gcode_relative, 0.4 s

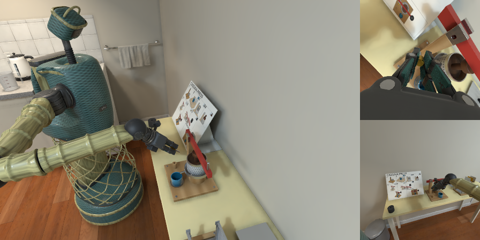R 766 -139 146, 32 58 -75, 95 -24 22, 13. Camera 1162 -769 767, -41 74 -53, 89 45 -4

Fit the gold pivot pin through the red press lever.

G91 G1 X-2.1 Y-3.8 Z6.1 A14.5 B-3.6 C-8.2 S0.5
